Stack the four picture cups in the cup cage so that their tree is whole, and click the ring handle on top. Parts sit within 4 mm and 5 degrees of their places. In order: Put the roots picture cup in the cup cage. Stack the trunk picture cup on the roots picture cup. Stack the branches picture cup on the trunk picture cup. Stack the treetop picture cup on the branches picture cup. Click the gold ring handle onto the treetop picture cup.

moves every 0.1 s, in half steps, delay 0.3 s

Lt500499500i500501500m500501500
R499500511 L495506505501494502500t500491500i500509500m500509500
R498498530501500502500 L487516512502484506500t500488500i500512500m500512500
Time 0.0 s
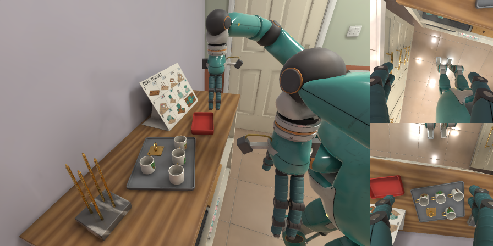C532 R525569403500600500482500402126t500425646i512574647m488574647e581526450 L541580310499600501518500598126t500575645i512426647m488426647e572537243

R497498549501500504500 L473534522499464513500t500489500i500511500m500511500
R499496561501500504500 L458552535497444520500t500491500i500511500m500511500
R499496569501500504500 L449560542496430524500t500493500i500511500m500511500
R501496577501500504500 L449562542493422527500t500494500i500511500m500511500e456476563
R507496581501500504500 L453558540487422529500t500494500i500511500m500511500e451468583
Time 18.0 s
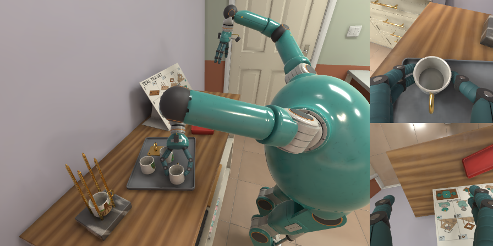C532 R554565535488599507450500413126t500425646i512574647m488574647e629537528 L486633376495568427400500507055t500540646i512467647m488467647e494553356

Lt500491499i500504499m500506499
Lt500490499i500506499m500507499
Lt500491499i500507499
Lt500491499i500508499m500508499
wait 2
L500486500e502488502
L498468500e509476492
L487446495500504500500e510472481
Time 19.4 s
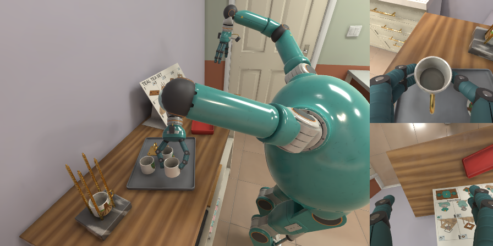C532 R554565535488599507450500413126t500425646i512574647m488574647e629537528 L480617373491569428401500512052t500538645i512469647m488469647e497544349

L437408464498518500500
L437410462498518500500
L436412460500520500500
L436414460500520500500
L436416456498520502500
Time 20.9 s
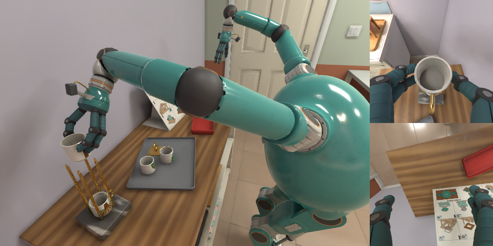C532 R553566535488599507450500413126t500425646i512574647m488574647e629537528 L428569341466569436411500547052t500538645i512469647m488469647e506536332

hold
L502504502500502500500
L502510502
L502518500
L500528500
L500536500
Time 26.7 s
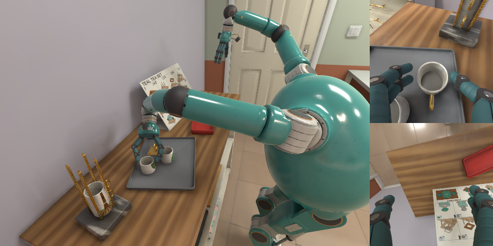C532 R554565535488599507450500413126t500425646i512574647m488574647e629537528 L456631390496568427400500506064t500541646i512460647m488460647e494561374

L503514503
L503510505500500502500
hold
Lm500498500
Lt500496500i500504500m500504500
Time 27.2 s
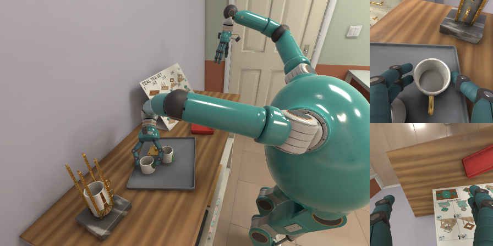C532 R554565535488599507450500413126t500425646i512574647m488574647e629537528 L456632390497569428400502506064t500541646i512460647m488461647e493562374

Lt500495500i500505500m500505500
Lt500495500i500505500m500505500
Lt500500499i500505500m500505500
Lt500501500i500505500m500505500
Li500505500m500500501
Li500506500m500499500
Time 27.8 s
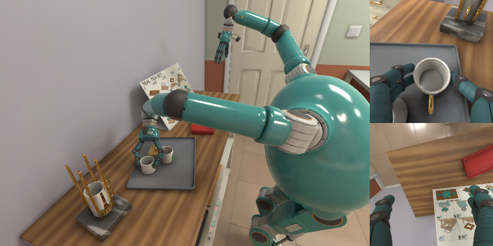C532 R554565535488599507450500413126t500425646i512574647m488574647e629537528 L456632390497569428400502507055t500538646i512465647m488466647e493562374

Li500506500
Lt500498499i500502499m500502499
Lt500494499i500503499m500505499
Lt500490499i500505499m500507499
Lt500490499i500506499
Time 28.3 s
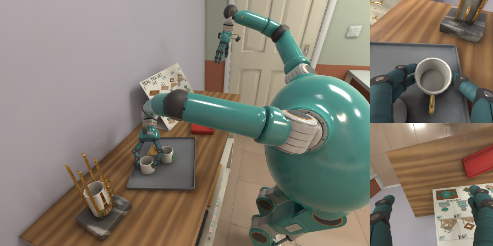C532 R554565535488599507450500413126t500425646i512574647m488574647e629537528 L456632390496569428400502507053t500539645i512469647m488468646e493562374

Lt500490499i500507498m500507499
Li500508498
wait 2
L501490504
L500468502
L497432495
L495404485
L490390471
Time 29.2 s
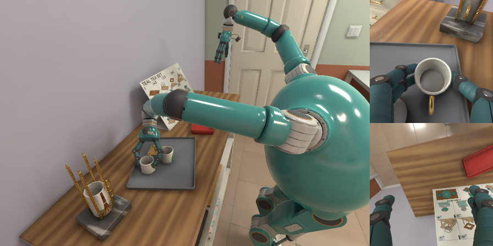C532 R554566535488599507450500413126t500425646i512574647m488574647e629537528 L456631390496569428400501507051t500538645i512470646m488468646e494560374

Re500498500 L483388459498502500500e522426467
L479392447500508500500e524426458
L477394441500514500500e523436446
L474402436500520498500
L471402432500524498500
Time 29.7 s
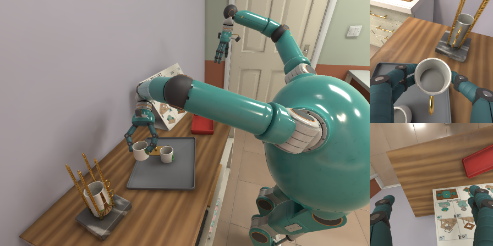C532 R554565535488599507450500413126t500425646i512574647m488574647e629537528 L453603383494568427400500508051t500538645i512470646m488468646e498543364

L469408429498526500500
L462416426498528500500
L453434424500528500500
L447454421500526500500
L445476424500520498500
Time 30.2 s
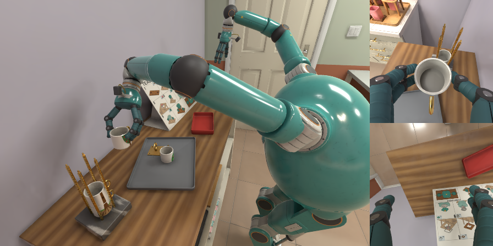C532 R554565535488599507450500413126t500425646i512574647m488574647e629537528 L443574362477569431405500532051t500538645i512470646m488468646e505532345

L447494434500514498500
L459504453
L476506472498504502500
L489504488
hold
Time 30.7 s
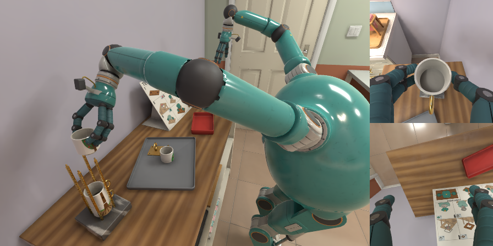C532 R554565535488599507450500413126t500425646i512574647m488574647e629537528 L430568344467569436411501546051t500538645i512470646m488468646e506533334

hold
hold
L500504500502500500500
L502508498503498497500
L502518498503498497500
L500526500
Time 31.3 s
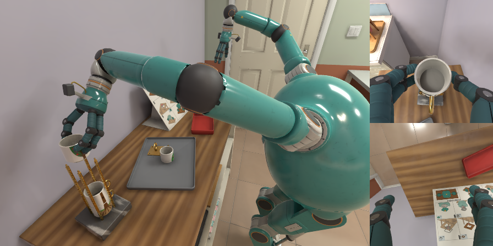C532 R554565535488599507450500413126t500425646i512574647m488574647e629537528 L428569342466569436412501548051t500538645i512470646m488468646e506534333

L500536500
L500544500
L500562500
L500580500
L500586498
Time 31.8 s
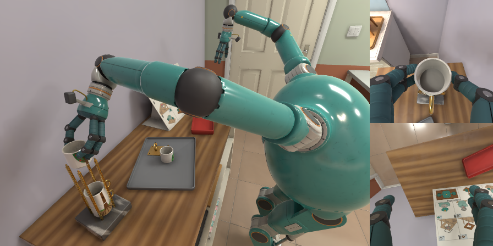C532 R554565535488599507450500413126t500425646i512574647m488574647e629537528 L428576342467570437412501547051t500538645i512470646m488468646e505537331

L498582500
L500564500
L500542502
L500522500
L500510500
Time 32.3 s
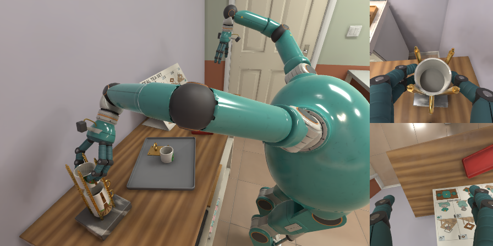C532 R553565535488599507450500413126t500425646i512574647m488574647e629537528 L428598341467570437412501547051t500538645i512470646m488468646e502544330

hold
L500502500
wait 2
Lt500495500i500504500m500503500
Lt500501500i500501500m500501500
Lt500502500i500498500m500498500
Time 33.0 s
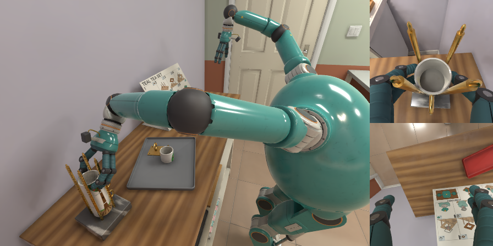C532 R554566535488599507450500413126t500425646i512574647m488574647e629537528 L428602342467570437412501547053t500539645i512469647m488468647e501545330

Lt500503500i500497500m500497500
Lt500503500i500496500m500496500
Lt500506500i500490500m500492500
Lt500503500
Lt500501500m500494500
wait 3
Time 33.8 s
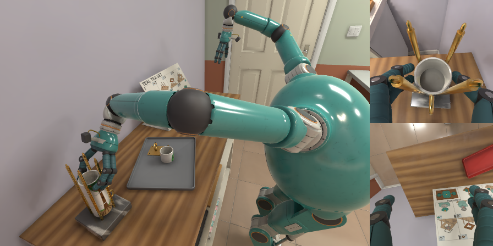C532 R554565535488599507450500413126t500425646i512574647m488574647e629537528 L428602341467570437412501547067t500544645i512460647m488460647e501545330

hold
L506490511
L514480528
L525462550
L536454566
L544472572500492500500
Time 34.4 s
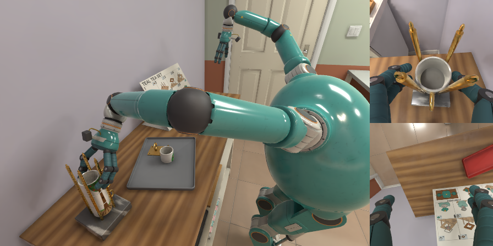C532 R554565535488599507450500413126t500425646i512574647m488574647e629537528 L429600344467570437412501547068t500544645i512458647m488458647e502544331

L551500575500484500500
L556520580498482500500
L563530587498482500500
L566534588498480500500
L566538588498480500500e497500580
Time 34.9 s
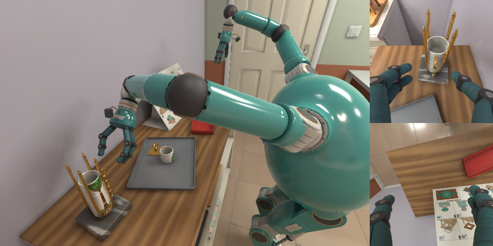C532 R554565535488599507450500413126t500425646i512574647m488574647e629537528 L442596364473570434408501539068t500543645i512458647m488458647e500540343

L565542586500482500500e501498590
L565544584500482502500
L564548582500480500500
L564552580500480500500e508520588
L554550570500482500500e513518581
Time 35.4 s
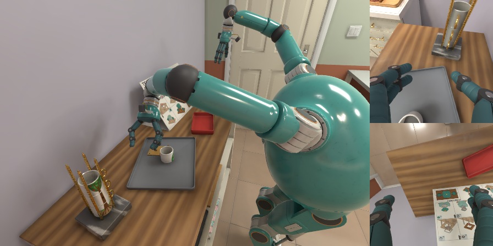C532 R554565536488599507450500413126t500425646i512574647m488574647e629537528 L461606389484569429402500522068t500543645i512458647m488458647e498542365

L545542556498484500500
L527532533500488500500
L509514514
L502506502
L500502500500500500500
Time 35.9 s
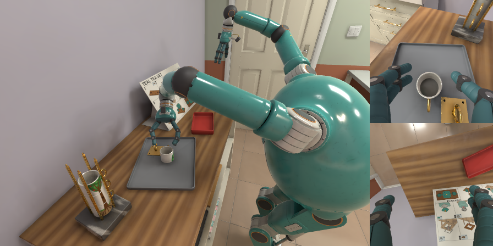C532 R554565536488599507450500413126t500425646i512574647m488574647e629537528 L475619406496568427400500506068t500543645i512458647m488458647e500549384

hold
hold
L500512498t500499500i500501500m500501500
L500528498t500495500i500503500m500503500
L500540500t500499500i500501500m500501500
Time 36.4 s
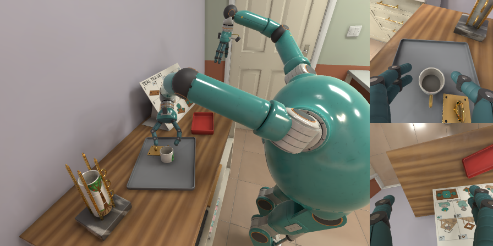C532 R554565536488599507450500413126t500425646i512574647m488574647e629537528 L475619406496568427400500506068t500543645i512458647m488458647e500550384

L498546500t500496500i500503500m500503500
L500544500t500501500i500499500m500499500
L500536500i500499500
L500522500i500499500m500499500
L500512500
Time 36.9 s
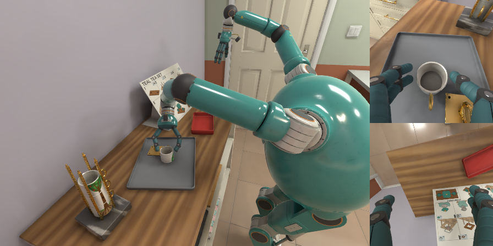C532 R554566536488599507450500413126t500425646i512574647m488574647e629537528 L475630406496568427400500505063t500540646i512460647m488460647e499556386

hold
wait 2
Lt500495500i500505500m500505500
hold
Lt500495500i500505500m500505500
Lt500500499i500505500m500505500
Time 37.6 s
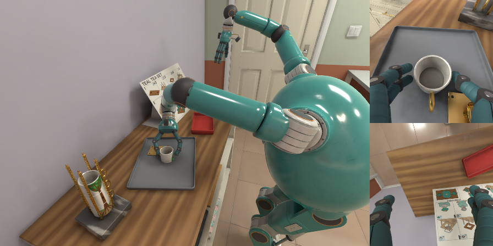C532 R554565535488599507450500413126t500425646i512574647m488574647e629537528 L475633406496568427400500506061t500540646i512461647m488461647e498558387

Lt500501500i500505500m500505500
Li500505500m500505500
Li500505500m500501500
Lt500498500i500501500m500501500
Lt500494499i500502499m500503499
Lt500490499i500505499m500506499
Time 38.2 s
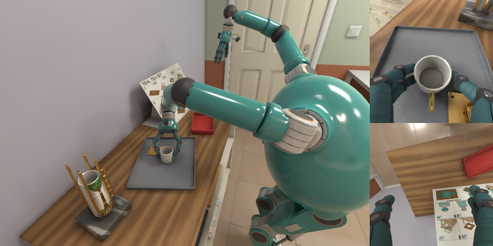C532 R554565535488599507450500413126t500425646i512574647m488574647e629537528 L475633406496568427400500506055t500540646i512468647m488467647e499558387

Lt500490499i500506499m500507499
Lt500490499i500507499m500507499
Li500508499m500508499
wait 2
L500484500
L498466498
L489442488500502500500
L480422474
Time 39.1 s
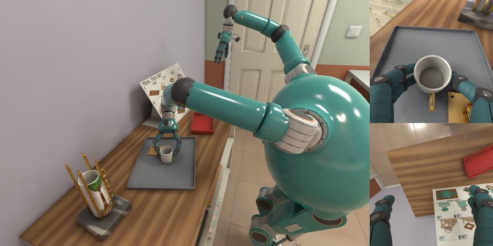C532 R554566536488599507450500413126t500425646i512574647m488574647e629537528 L475632406496568427400500506052t500537645i512468647m488468647e499557386

L466412456500506500500
L457410440500510498500
L451412431500512498500e508446431
L448414427500514500500e510450432
L447416425498514500500e512458432
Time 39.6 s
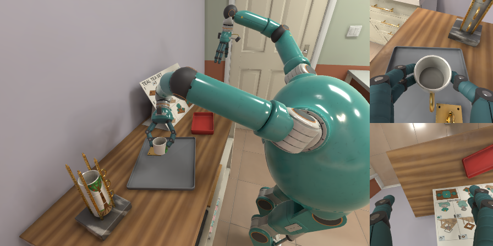C532 R554565536488599507450500413126t500425646i512574647m488574647e629537528 L467611396492568427401500510052t500537646i512468647m488468647e499545375

L449418425498516500500e514464432
L449418425500516500500e517468433
L449418423500518500500
L449420421498520500500
L447424421498520500500
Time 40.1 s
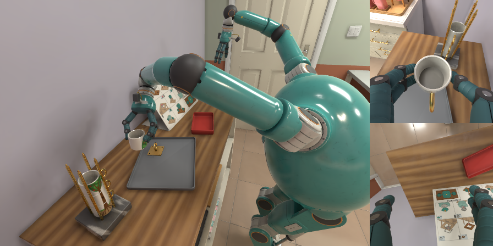C532 R554566535488599507450500413126t500425646i512574647m488574647e629537528 L453588376482569430403500525052t500537646i512468647m488468647e503533355

L442438418500520500500
L440454419500518500500
L441476425498514502500e503516454
L447496435498512502500
L461506453
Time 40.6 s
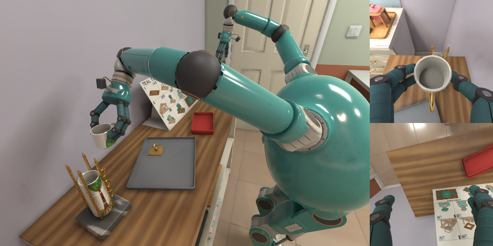C532 R554565535488599507450500413126t500425646i512574647m488574647e629537528 L437569353470569434409500542052t500537646i512468647m488468647e507530339

L476506474
L490504490500502500500
hold
L500498500
hold
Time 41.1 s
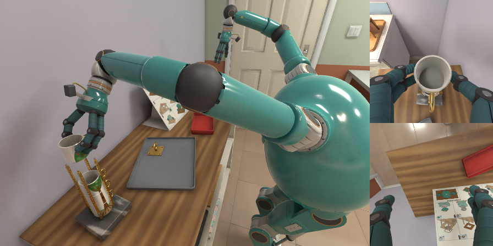C532 R554566536488599507450500413126t500425646i512574647m488574647e629537528 L427570342466568435412500547052t500537646i512468647m488468647e506534334

L500500500
L502504502500502502500
L504508501
L504516501502502502500
L502528500e497516484
L500550500e492526483
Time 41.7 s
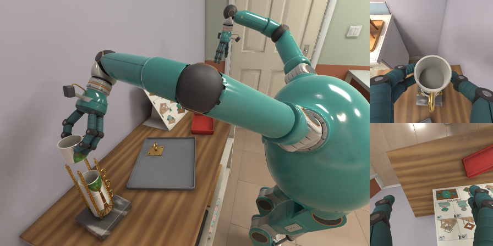C532 R554565536488599507450500413126t500425646i512574647m488574647e629537528 L428570342464568436412499548052t500537646i512468647m488468647e506534332

L498568498
L498572500
L502564500
L502540500
L500516500
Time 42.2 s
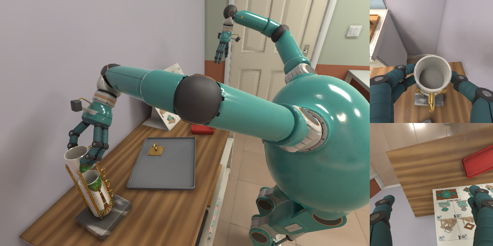C532 R553565535488599507450500413126t500425646i512574647m488574647e629537528 L428583342464569437412498548052t500537646i512468647m488468647e504540329

L500504500
hold
hold
Lt500495499i500503499m500504499
Lt500499500i500500501m500501500
Lt500502500i500498500m500498500
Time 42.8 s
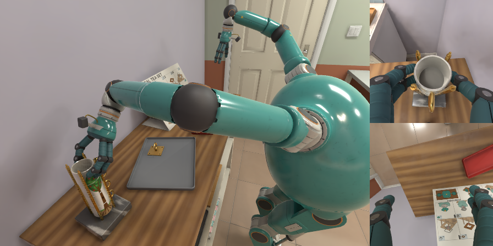C532 R554565535488599507450500413126t500425646i512574647m488574647e629537528 L428590342464569437412498548053t500538646i512467647m488467647e504542329

Lt500503500i500497500m500497500
Lt500504500i500496500m500496500
Lt500506500i500491500m500492500
Lt500504500
Lt500501500
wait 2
Lm500499500
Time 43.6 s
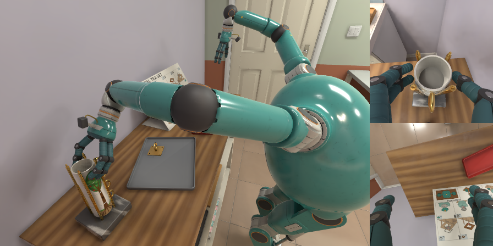C532 R554565535488599507450500413126t500425646i512574647m488574647e629537528 L428591342464569437412498548068t500544646i512458647m488459647e504542328

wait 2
L507490513
L514478530
L525462550
L533456567504498499500
L540482582513494495500
L541518589523490491500e493490542
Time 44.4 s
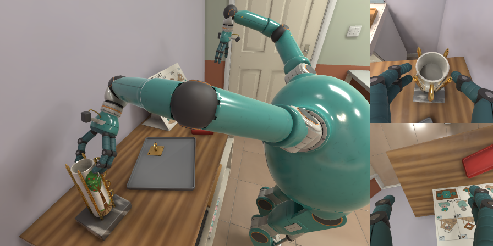C532 R554565535488599507450500413126t500425646i512574647m488574647e629537528 L432584350464569437412498548068t500543646i512458647m488458647e504540331

L541540598527488490500
L543550605529488490500
L543558607530488489500
L543558605533488491500
L540560604535486491500
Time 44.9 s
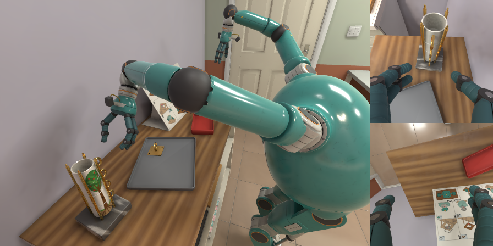C532 R554565535488599507450500413126t500425646i512574647m488574647e629537528 L443591374474582450409495540068t500543646i512458647m488458647e501538343

L538564604537486492500e487518533
L536566603540486494500
L533568597540484494500
L528568582538486494500
L520562563534488497500
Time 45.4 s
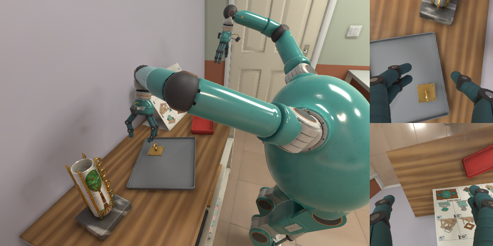C532 R554565536488599507450500413126t500425646i512574647m488574647e629537528 L455610407486597481403491524068t500543646i512458647m488458647e497543352

L512544538524492499500
L506526519512496499500
L502512508
hold
hold
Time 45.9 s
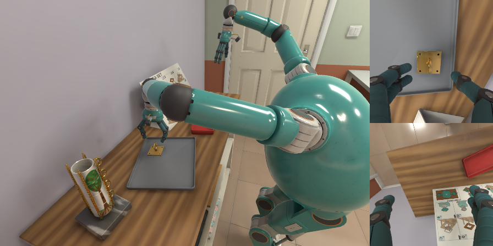C532 R554565535488599507450500413126t500425646i512574647m488574647e629537528 L459622420490599501401490514068t500543646i512458647m488458647e495550352

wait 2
L500514498t500496500i500504500m500504500
L497528497502502500500t500488500i500512500m500512500
L500540498t500488500m500512500
L500546498t500488500i500512500m500512500
L500544500t500488500i500513500m500512500e495514507
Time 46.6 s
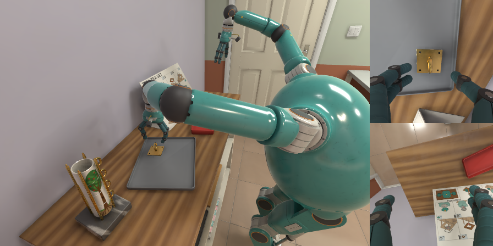C532 R554565535488599507450500413126t500425646i512574647m488574647e629537528 L459625420490599501402490514065t500542646i512459647m488460647e494552352

L500536500i500509500m500508500e497508507
L500522500t500496499i500504499m500503499
L502514500t500497500i500504500m500503500
Lt500498499i500502499
Lt500494499i500505499m500504499
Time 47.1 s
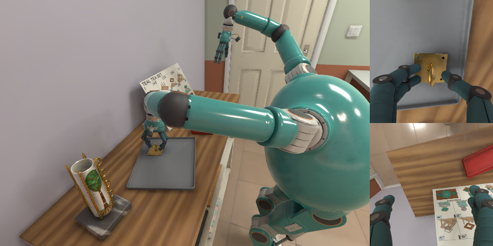C532 R554566536488599507450500413126t500425646i512574647m488574647e629537528 L459636420490599502402490514030t500524646i512477647m488476647e493556353

Lt500499500i500501500m500501500
Lt500497499i500503499m500502499
Lt500498501i500503501m500503501
Lt500497501i500504501m500504501
Lt500497501i500504501
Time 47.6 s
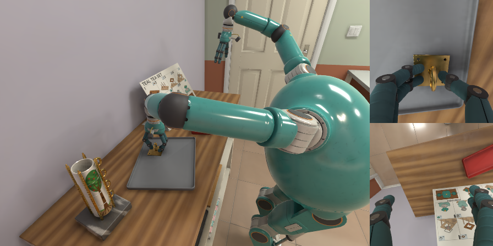C532 R554565535488599507450500413126t500425646i512574647m488574647e629537528 L459637420490599502402490514023t500520645i512480646m488479646e493556353

Lt500496500i500505500m500505500
Lt500495500i500506500m500506500
Lt500495500i500506500m500506500
Lt500495500i500506500m500506500
Lt500495500i500506500m500506500
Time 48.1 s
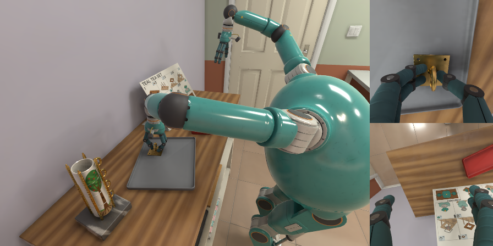C532 R554565535488599507450500413126t500425646i512574647m488574647e629537528 L459637420490599502402490514012t500515645i512486647m488485647e493556353

Lt500495500i500506500m500506500
Lt500495500i500501499m500506499
Lt500497498i500504498m500503498
Lt500491495i500509495m500507496
Lt500485492i500514494m500512494
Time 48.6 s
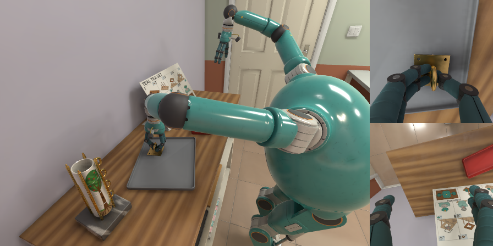C532 R554565535488599507450500413126t500425646i512574647m488574647e629537528 L459637420490599502402490514000t500509646i512491648m488492648e493556353

Lt500486493i500514494
Lm500511495
Lt500488494m500511495
Lt500487493
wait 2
L500486500
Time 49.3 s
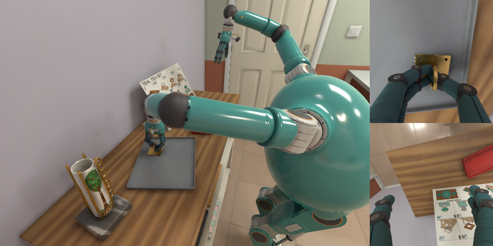C532 R554565535488599507450500413126t500425646i512574647m488574647e629537528 L459637420490599502402490514000t500505644i512494646m488494646e493556353

L497466497
L492440483500504502500
L488422462500508500500
L479408441500510500500
L472404426500510500500
L469404421500512500500
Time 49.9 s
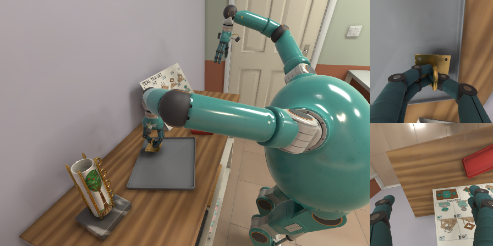C532 R554565536488599507450500413126t500425646i512574647m488574647e629537528 L458625416490599502402489517000t500505644i512494646m488494646e495551348

L466406417498512498500
L462408416498512498500e524474460
L459412415500512500500e520478467
L459414413500512500500
L457420411498512500500
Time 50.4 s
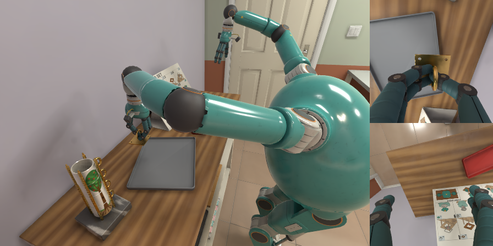C532 R554565535488599507450500413126t500425646i512574647m488574647e629537528 L449598393490599503405490528000t500505644i512494646m488494646e501544333

L452426408498512500500
L451432404500512500500
L452446398500512500500
L453460393498512500500
L462480400498510500500
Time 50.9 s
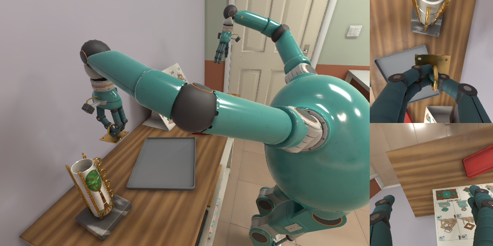C532 R554566536488599507450500413126t500425646i512574647m488574647e629537528 L436577368491599505408490539000t500505644i512494646m488494646e503542329

L473496412498508502500
L482504436
L492504461
L497502484
hold
